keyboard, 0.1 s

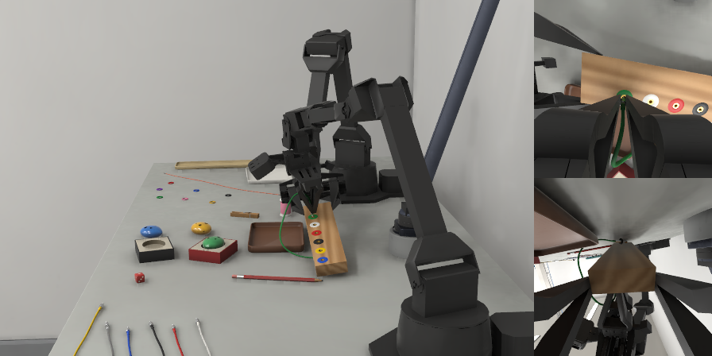R 99 454 1553, 4 18 -98, 99 -14 2, 60. L 83 440 1503, 14 97 21, 16 18 -97, 6. Camera 527, -1 24 97, 100 2 0

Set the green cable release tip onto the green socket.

R> x4 L> d1 f2 s2 k1 x4
